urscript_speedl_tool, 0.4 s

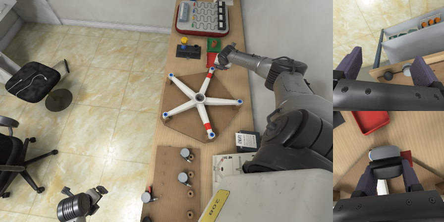R 346 770 660, 17 91 38, 92 -1 -38, 49. L -317 785 -87, 0 100 0, 62 0 79, 94. Base. Head -52 66. Camera 952, 0 91 41, 100 0 0

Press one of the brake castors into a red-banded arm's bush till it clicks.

speedl(in_tool([0.011, -0.051, 0.020, 0.01, 0.39, 0.02]), a=5) # right
rq_move(149) # right
speedl(in_tool([0.000, 0.000, 0.000, 0.00, 0.00, 0.00]), a=5) # left
rq_move(0) # left
set_base([0.000, 0.000, 0.000])
set_head([0.00, 0.00])
